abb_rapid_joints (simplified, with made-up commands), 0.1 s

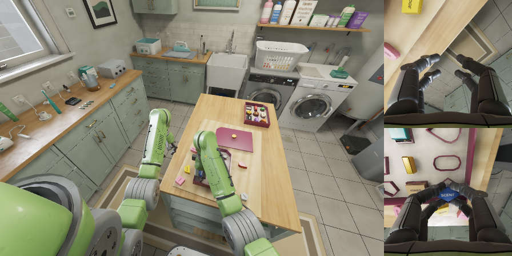R joints -34 7 44 60 123 145 -22, 455 67 67, 0 0 -100, -100 2 0, 6, tips 18 -11 146, 18 11 146, -18 12 146, -18 -12 146. L joints 10 3 53 57 119 149 58, 518 282 87, 0 0 -100, -62 78 0, 30, tips 18 23 147, 18 -23 147, -18 -23 147, -18 23 147. Torso joints 775. Base. Head 15 45. Camera 85 25 748, 69 18 -70, 26 -97 1
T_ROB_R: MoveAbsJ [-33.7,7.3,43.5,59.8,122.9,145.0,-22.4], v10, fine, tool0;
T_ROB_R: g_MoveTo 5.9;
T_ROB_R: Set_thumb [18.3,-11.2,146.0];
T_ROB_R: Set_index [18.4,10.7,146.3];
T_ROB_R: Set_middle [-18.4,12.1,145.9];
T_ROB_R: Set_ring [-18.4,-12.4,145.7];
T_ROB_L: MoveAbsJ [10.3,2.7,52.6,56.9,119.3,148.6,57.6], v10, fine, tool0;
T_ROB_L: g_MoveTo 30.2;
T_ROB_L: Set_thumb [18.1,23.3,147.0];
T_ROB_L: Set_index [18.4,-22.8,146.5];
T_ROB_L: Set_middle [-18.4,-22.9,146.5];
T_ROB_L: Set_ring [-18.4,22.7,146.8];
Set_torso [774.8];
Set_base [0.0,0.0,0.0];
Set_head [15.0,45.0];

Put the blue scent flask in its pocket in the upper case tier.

T_ROB_R: MoveAbsJ [-33.7,7.5,40.0,61.3,125.8,141.2,-19.5], v150, fine, tool0;
T_ROB_R: g_MoveTo 0.0;
T_ROB_R: Set_thumb [17.9,-9.1,145.2];
T_ROB_R: Set_index [18.4,7.6,145.2];
T_ROB_R: Set_middle [-18.4,8.8,144.6];
T_ROB_R: Set_ring [-18.4,-9.3,144.7];
T_ROB_L: g_MoveTo 29.9;
T_ROB_L: Set_thumb [18.1,23.8,147.0];
T_ROB_L: Set_index [18.4,-22.9,146.5];
T_ROB_L: Set_middle [-18.4,-23.0,146.4];
T_ROB_L: Set_ring [-18.4,23.5,146.8];
Set_base [-0.1,0.0,0.0];
